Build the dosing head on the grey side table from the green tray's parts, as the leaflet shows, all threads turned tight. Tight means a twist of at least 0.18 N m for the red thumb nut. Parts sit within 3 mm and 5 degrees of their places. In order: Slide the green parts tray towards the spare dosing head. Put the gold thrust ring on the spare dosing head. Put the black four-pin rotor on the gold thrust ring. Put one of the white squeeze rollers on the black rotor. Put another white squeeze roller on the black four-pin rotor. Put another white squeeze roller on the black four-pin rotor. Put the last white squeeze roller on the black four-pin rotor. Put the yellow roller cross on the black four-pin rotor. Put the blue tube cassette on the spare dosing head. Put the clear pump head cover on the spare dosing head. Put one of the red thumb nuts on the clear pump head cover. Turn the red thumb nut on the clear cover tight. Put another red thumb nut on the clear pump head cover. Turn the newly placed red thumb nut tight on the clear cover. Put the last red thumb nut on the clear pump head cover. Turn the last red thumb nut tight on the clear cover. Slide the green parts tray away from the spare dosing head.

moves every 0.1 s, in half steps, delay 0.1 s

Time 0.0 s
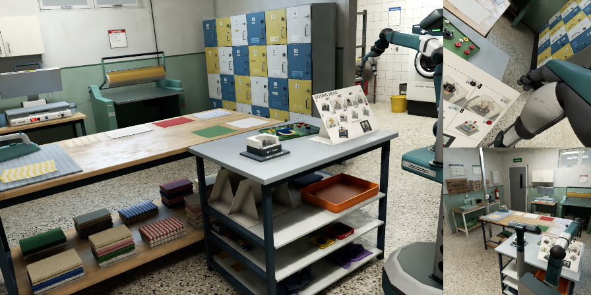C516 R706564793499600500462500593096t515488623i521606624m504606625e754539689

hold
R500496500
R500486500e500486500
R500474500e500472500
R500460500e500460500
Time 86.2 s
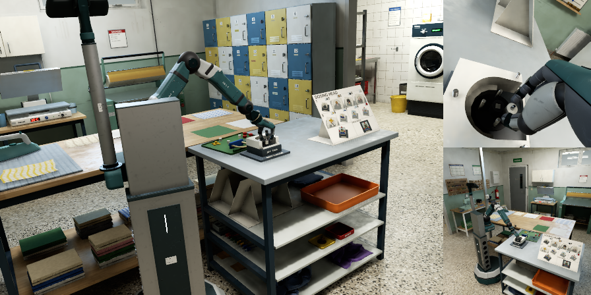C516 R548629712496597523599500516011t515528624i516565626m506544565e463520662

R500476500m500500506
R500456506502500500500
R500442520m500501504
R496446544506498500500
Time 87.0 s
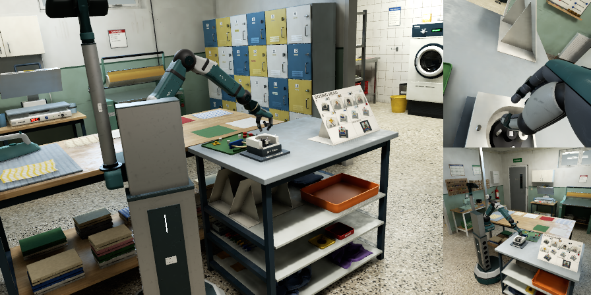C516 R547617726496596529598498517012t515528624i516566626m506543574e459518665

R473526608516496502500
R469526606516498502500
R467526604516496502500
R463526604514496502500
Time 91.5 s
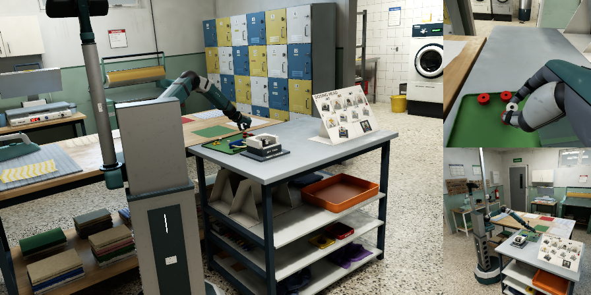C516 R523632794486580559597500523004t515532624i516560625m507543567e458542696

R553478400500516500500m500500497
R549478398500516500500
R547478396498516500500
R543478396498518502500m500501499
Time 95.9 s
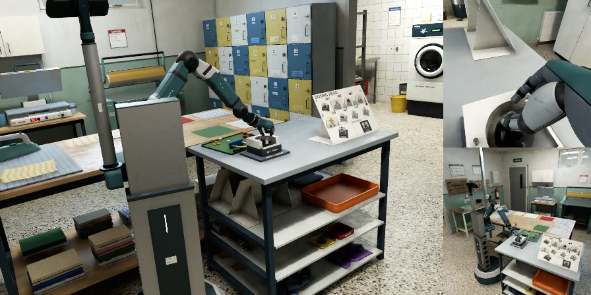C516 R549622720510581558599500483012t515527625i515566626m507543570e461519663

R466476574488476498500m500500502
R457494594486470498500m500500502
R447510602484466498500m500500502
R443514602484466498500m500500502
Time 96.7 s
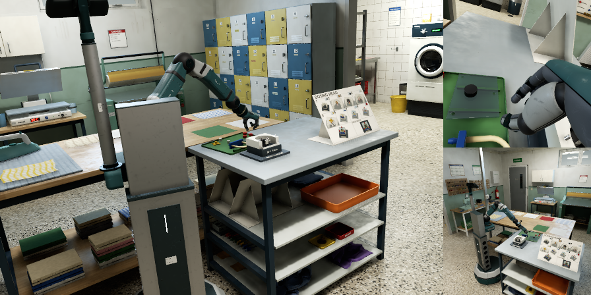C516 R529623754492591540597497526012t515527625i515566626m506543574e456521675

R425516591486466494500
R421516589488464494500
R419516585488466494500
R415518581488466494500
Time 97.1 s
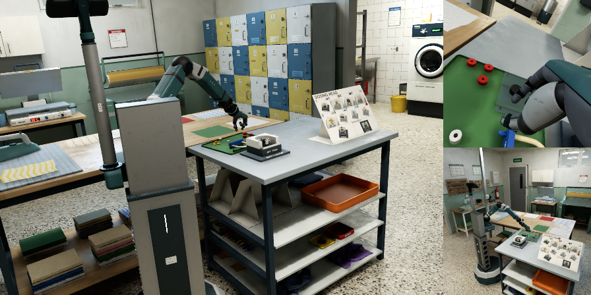C516 R513626772487595528587497549012t515527625i515566626m506543574e452525684

R416516575488468494500
R418514569490470494500
R426512558492474494500
R436510546492478496500
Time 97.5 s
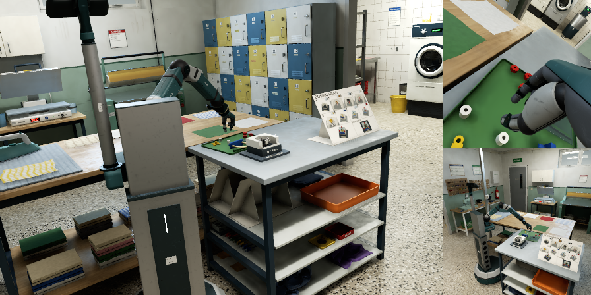C516 R496630786486598517573499568012t515527625i515566626m506543574e448529692

R452510534494484498500
R464506526496488498500
R478502514498492498500
hold
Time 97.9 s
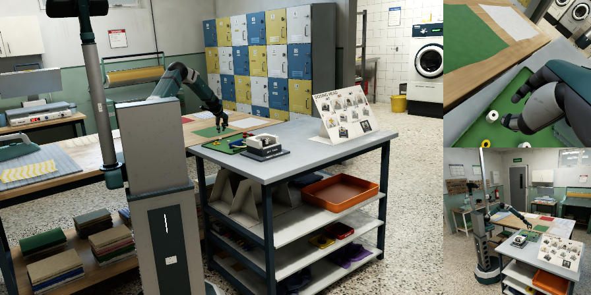C516 R487632792487599511565500576012t515527625i515566626m506543574e444532697

R498500500
hold
R500502500
R496516502
R494532506
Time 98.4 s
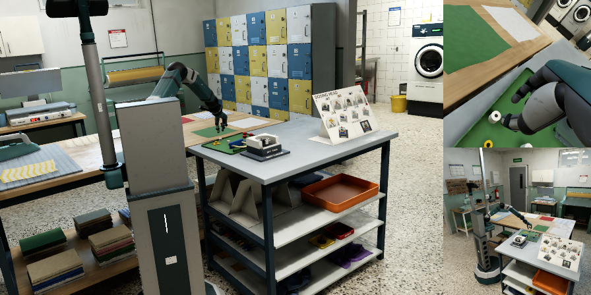C516 R487632793487599511564500576012t515527625i515566626m506543574e444532697

R492540508
R494538506500498500500
R496536502
R498530502
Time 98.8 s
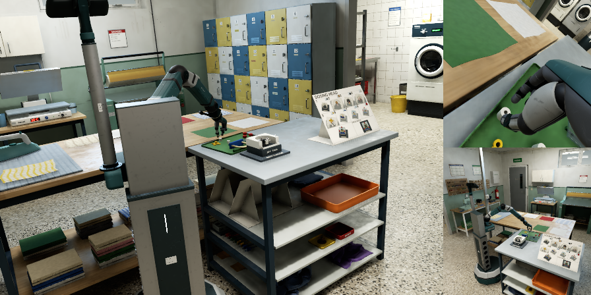C516 R486640794487599511564500577012t515527625i515566626m506543574e445536700

R498524500
R500518500
hold
R500504500
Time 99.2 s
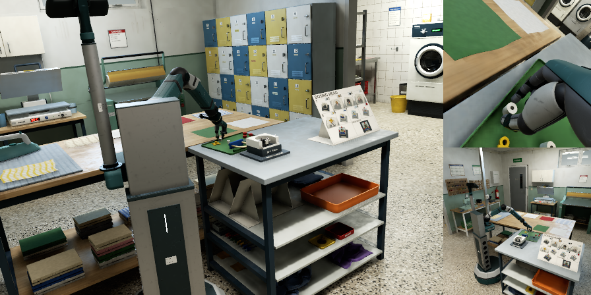C516 R485645794487599511564500577012t515527625i515566626m506543574e445539701

hold
hold
Rt500505500i500494500
Rt500506500
Ri500493500
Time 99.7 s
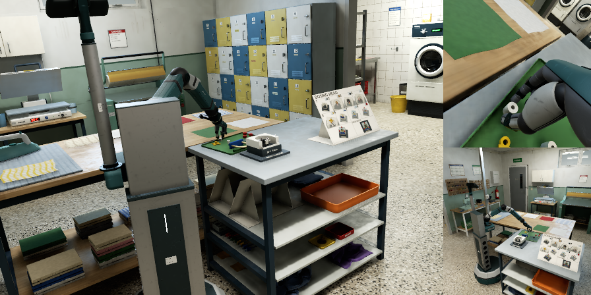C516 R485645794487599511564500577009t515530625i515563626m506543574e445539702

Rt500505500i501493500
Rt500503499i501495499
Rt500507498i501492497m500500498
R500500500t501510497i501491496m500500497
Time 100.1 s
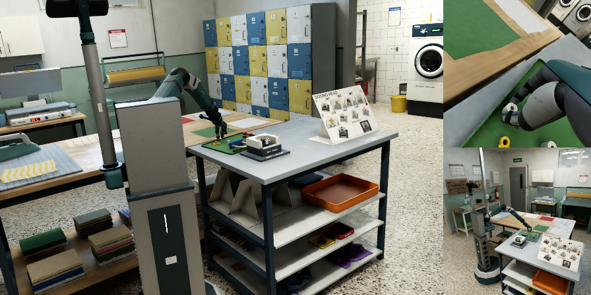C516 R485645794487599511564500577005t515531625i516559626m506543574e445539702

R502486498t501510497m500500497
R506470496500502500500t501512497i502490497m500500497
R522460484500504500500m500500497
R540456468500508500500t501511497m500500497
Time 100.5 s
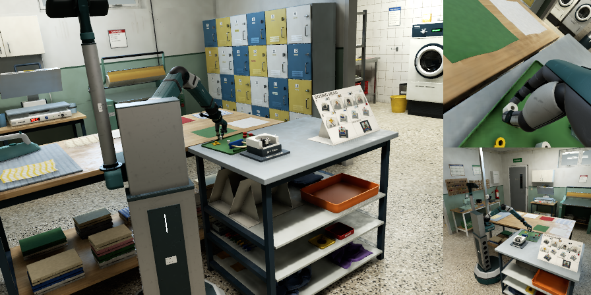C516 R486641793487599511564500577004t515533625i516559626m506544570e445538701

R562458450500514500500
R576462435500516500500i501489496m500500497
R582468425500518500500
R581470421500518500500
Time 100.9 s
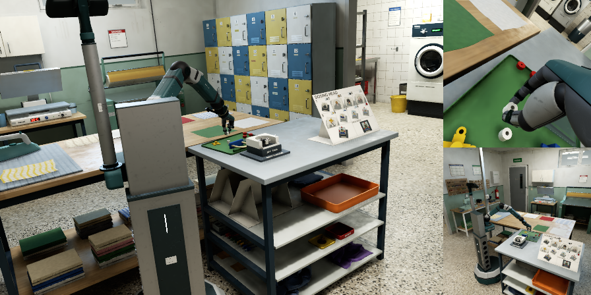C516 R499633783488599512571500570004t515533625i516559626m506544567e448531694

R579470417500520500500i502489497m500500497
R577470413498520500500
R575470411498520500500
R571470410498518500500m500501498
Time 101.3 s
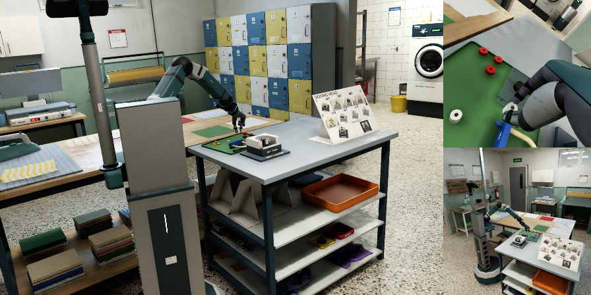C516 R515627766489598514581500559004t515533625i516560626m507544564e452526685

R567470408500520500500
R565468404500520500500
R561470402500520500500
R557470400498518500500
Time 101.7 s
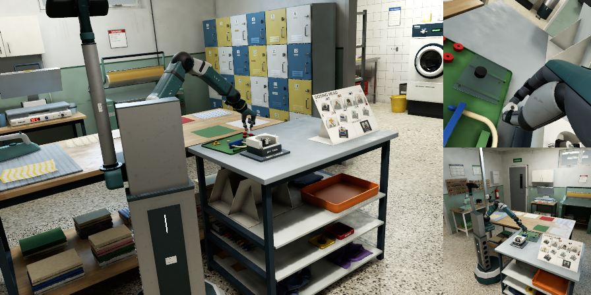C516 R529620747492598516588500547004t515533625i516560626m507545563e454521675

R553474400498518500500
R547480404500518500500
R537500418500516500500
R528518436500512500500
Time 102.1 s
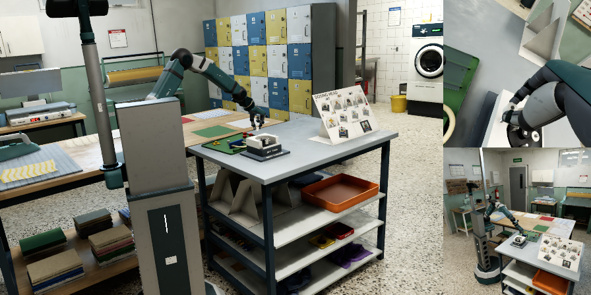C516 R539615728494598516594500535004t515533625i516560626m507545563e455516666

R516532462
R508532484
R502522496500500500500
hold
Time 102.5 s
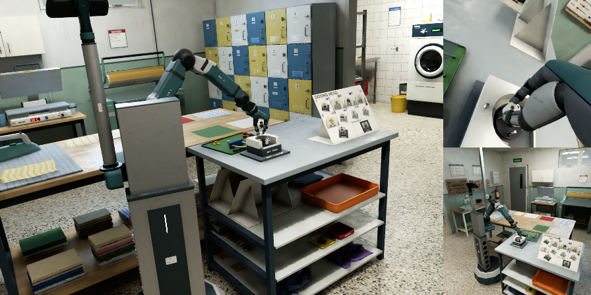C516 R542621722494599516595500531004t515533625i516560626m507545563e458517664

R500502498500500500500
hold
hold
R500504500
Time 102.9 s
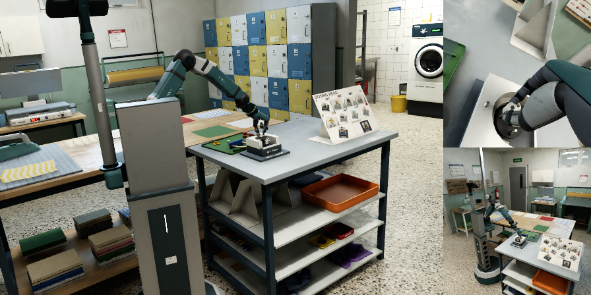C516 R542622721494599516595500531004t515533625i516560626m507545563e458518664

R500508500500498498500
R500512500
R500512500
R500510500
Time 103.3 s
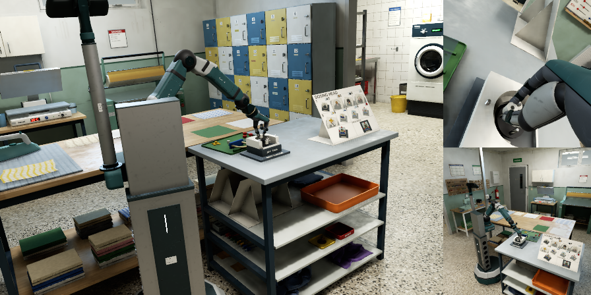C516 R542624721495599516595499532004t515533625i516560626m507545563e459518664

R500510500
R500512500
R500514500
R500512500
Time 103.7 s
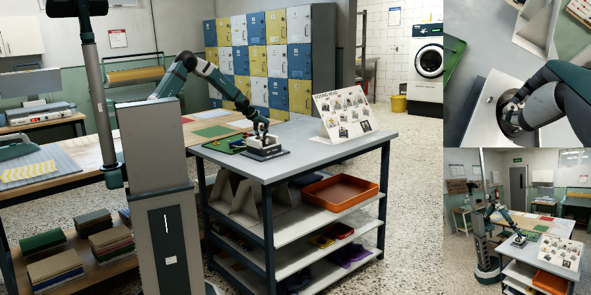C516 R542626721495599516595499532004t515533625i516560626m507545563e460519665

R500510500
R500506500
hold
hold
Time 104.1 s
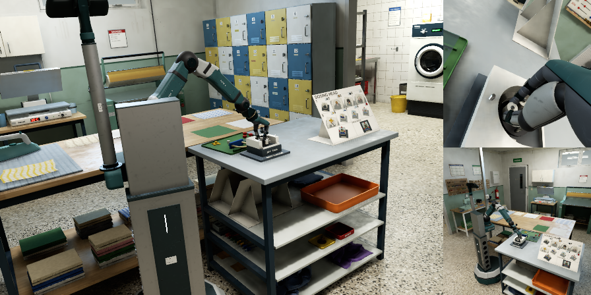C516 R542628721495599516595499532004t515533625i516560626m507545563e461520666

R500500500t501508498i501491497
Rt500503499i500497499
Rt500499500i500501500
Rt500497500i500503500
Rt500495500i500505500
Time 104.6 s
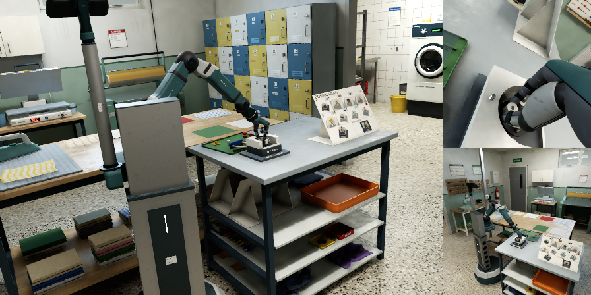C516 R542628721495599516595499532007t515531625i516561626m507545562e461520666

Rt500494499i499507499m500500502
Rt500497500i499504500m500499507
Rm500499505
R500498500t500501500i500499500m500499507
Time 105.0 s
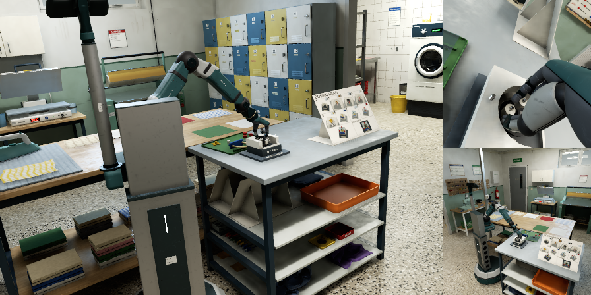C516 R542628721495599516595499532014t515526624i515567626m507544567e461520666

R500486500m500500505
R498472502m500500505
R490462516506502500500
R478464534510504500500
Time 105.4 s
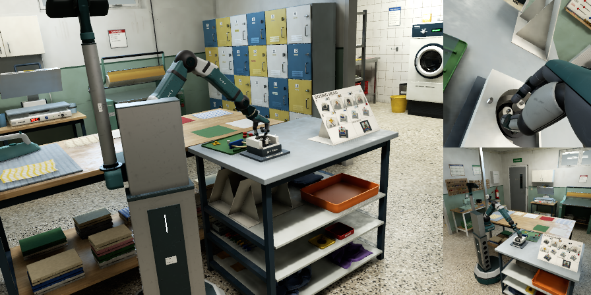C516 R542624722495599517595499532013t515527624i515566626m507544573e459519665

R464482554516506500500
R450502570522508500500m499500501
R443520578526508502500
R439526580526508504500
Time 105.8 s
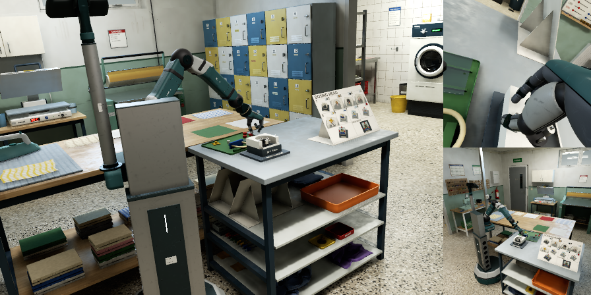C516 R534622734496595530596496527013t515527624i515566626m506543574e455517667

R437530578528506504500
R432530574528506506500
R430530572528506508500
R428530570528504508500
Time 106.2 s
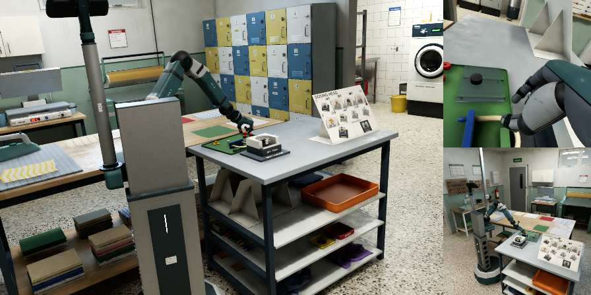C516 R521627750494588548598495521012t515527624i515566626m506543574e453519674

R430528564526502508500
R434526558524502510500
R442522548520502510500
R450520538516500508500
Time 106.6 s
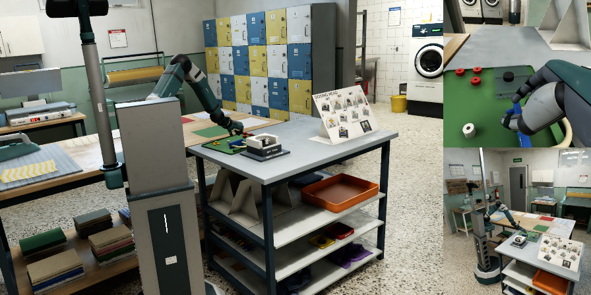C516 R507633763490577563598498518012t515527624i515566626m506543574e451523682

R462514530514500506500
R472510522510500504500
R484504512506500502500
hold
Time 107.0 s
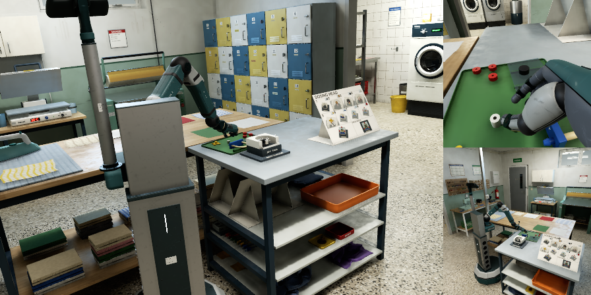C516 R500635769488571569598500518012t515527624i515566626m506543574e450526686

R498500500
hold
R498502502
R498508514500498500500
R496518528500496500500
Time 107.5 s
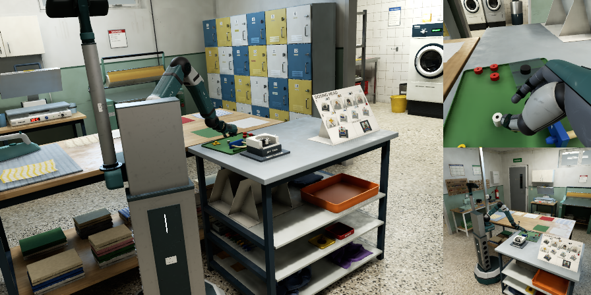C516 R499635769487571569598500518012t515527624i515566626m506543574e450526687

R494526534500496500500
R492526532500496500500
R494526522
R498526512500498500500
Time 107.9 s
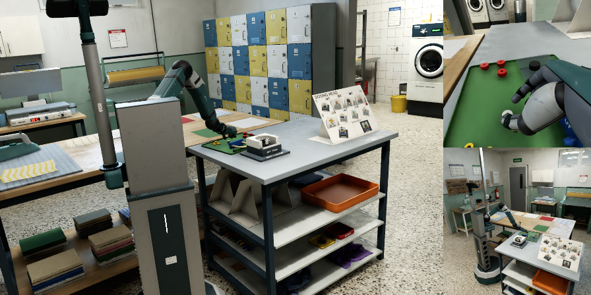C516 R498640775485571569598500521012t515527624i515566626m506543574e451531691

R500524504
R500518500
R500510500
R500504500
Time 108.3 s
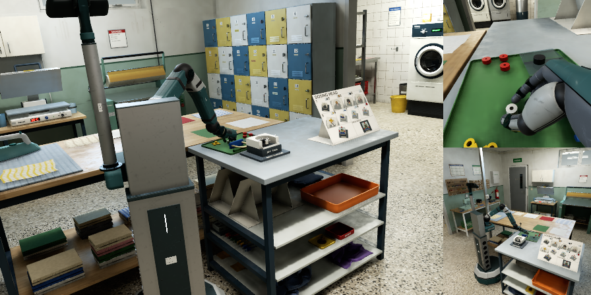C516 R498645777485571569598500522012t515527624i515566626m506543574e452535694

hold
hold
Rt500505500i500494500
hold
Ri501494500
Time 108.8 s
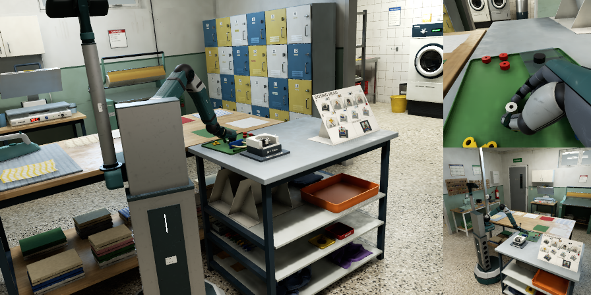C516 R498645777485571569598500522009t515530624i515564626m506543574e452535694

Rt500504500i501493500
Rt500503499i501495498
Rt501507498i501492497m500500497
Rt501510497i501491496
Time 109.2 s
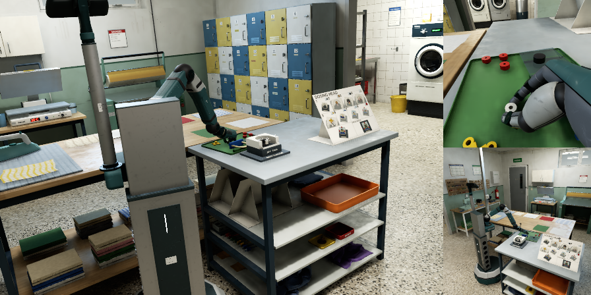C516 R498645777485571569598500522006t515531625i516560626m506544574e452535694

Ri501493497m501500497
R500494500t501510497i501492497m501500497
R500478500i501492498m500500497
R506460494500502500500m500500497
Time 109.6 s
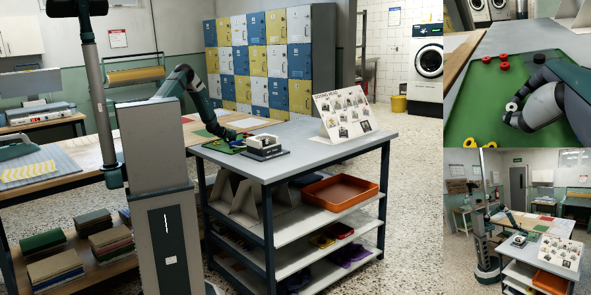C516 R498644777485571569598500522005t516532624i516559625m507544570e452535694

R518446482500504500500
R534442464500508500500i501490497m500500497
R552448444500514500500
R564456430500518500500
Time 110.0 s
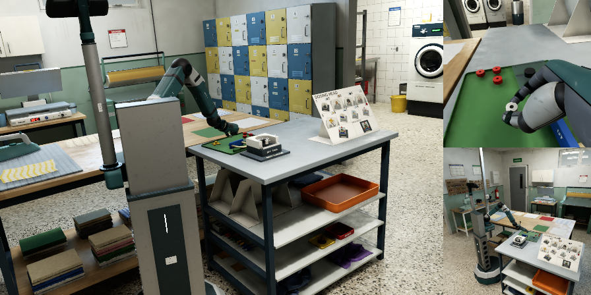C516 R503634772488571569598500517005t516532624i516560626m507544567e451528688

R569464422500518500500m500500497
R569468416500520500500
R567470410500520500500
R563470408500520500500t500509498m500501498
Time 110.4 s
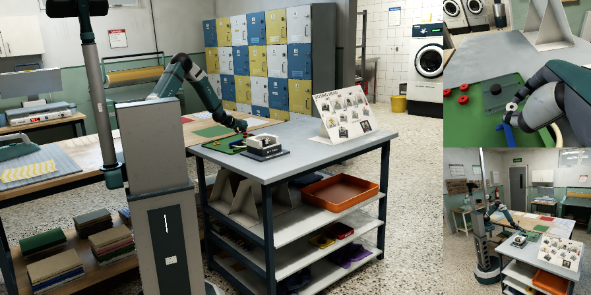C516 R517626755497571571600500504005t516532624i516560626m507544564e452522679

R561470406500520500500
R557470404498520500500
R555468400498520500500
R549472400500520500500
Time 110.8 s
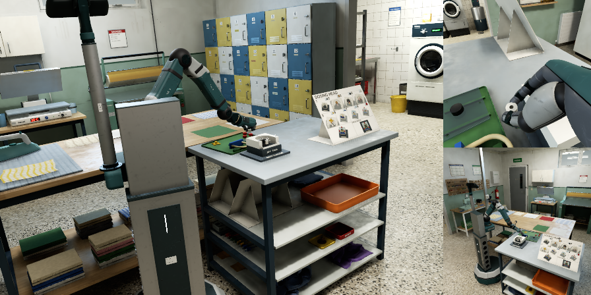C516 R530620736508571570599500489005t515532624i516559626m507545562e453516669

R543476402500520500500
R535490412500518500500
R528510428500514500500
R518528452500510500500
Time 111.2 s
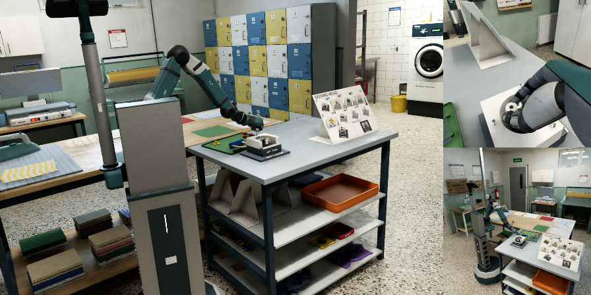C516 R538616718517571569597500476005t515532624i516559626m507545562e452513660

R510534476
R504526490
R502514496
hold
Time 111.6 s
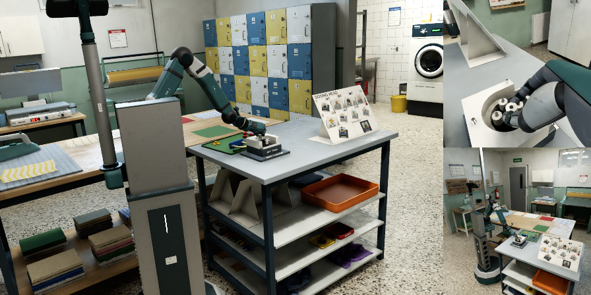C516 R540622713519571568596500473005t515532624i516559626m507545562e456515660

R500500500500500500500
hold
R500502500
R502506500
R502510500
R502512500
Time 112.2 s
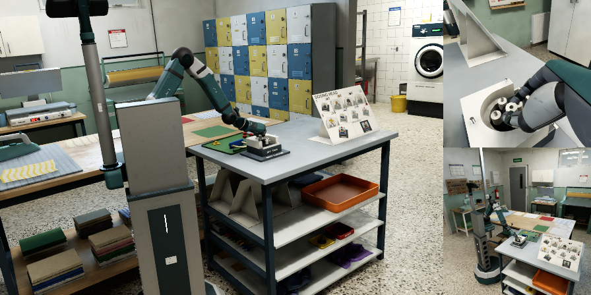C516 R540623713519571568596500473005t515532624i516559626m507545562e457515660

R500512500
R500512500
R500510500
hold
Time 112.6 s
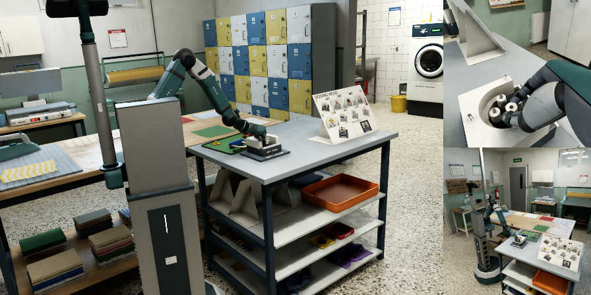C516 R540625713519571568596500473005t515532624i516559626m507545562e459517661

hold
hold
Rt500505499i501495499
Rt500501500i500499500
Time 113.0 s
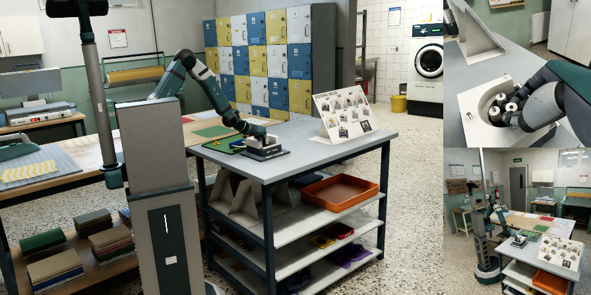C516 R540626713519571568596500473005t515532624i516559626m507545562e459517661

Rt500498500i500502500
Rt500496500i499504500
Rt500496500i499504500
Ri500504500m500500501
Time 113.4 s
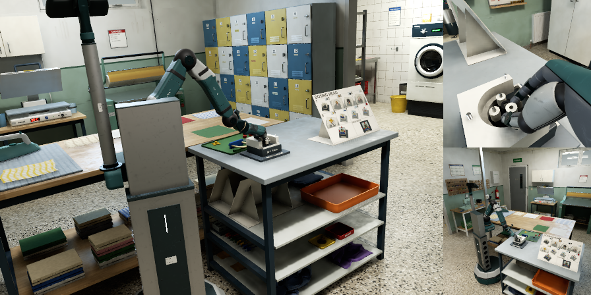C516 R540626713519571568596500473009t515529625i515562626m507545562e459517661

Rt500499500m500500502
Rm500499507
Rm500499505
Rm500499507
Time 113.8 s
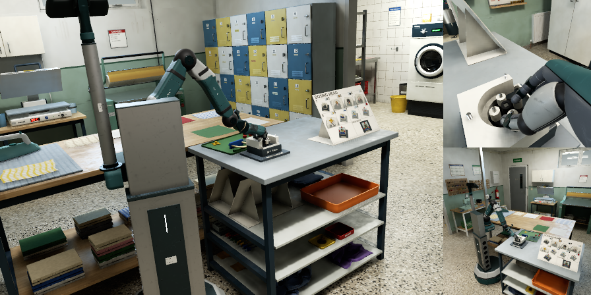C516 R540626713519571568596500473013t515527625i515566626m507545565e459517661

R500492500m500500505
R498476500m500500505
R492462510500498500500t500501500
R482460532498492500500
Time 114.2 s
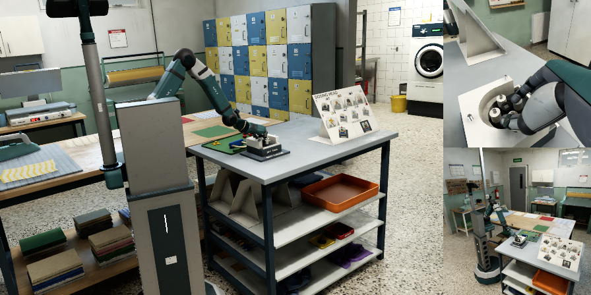C516 R540624713519571568596500473013t515527625i515566626m507544572e458516660

R468472556498486500500
R455492578496482502500
R443510588496478502500
R437520592496476500500
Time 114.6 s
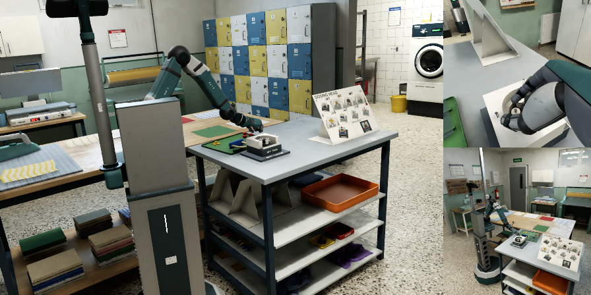C516 R534618723513572568598500481012t515528625i515566626m507544574e453513662

R433524588498476500500
R429526586498476500500
R425524585496476500500
R423524583496476500500
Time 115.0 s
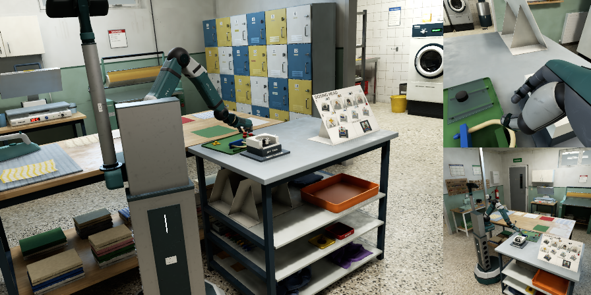C516 R520623741502574567600500498012t515528625i515566626m507544574e451516670

R421524579498476500500
R416524575498478500500
R414524571496478500500
R416522565496478500500
